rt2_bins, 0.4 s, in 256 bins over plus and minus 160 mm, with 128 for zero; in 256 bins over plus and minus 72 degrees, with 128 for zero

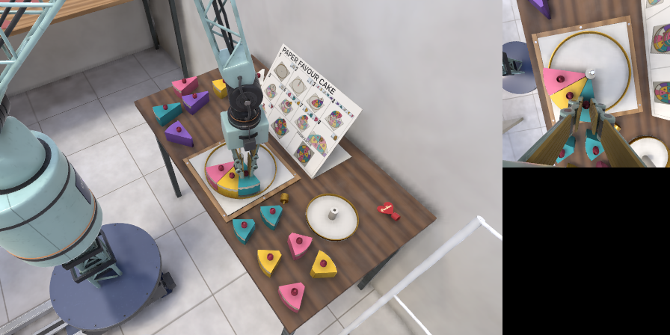R 605 -261 101, 0 0 -100, 95 -31 0, 18. Base. Camera 265 -797 971, 33 49 -80, 83 -56 0

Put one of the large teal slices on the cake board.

0 128 128 119 128 128 128 213 128 128 128
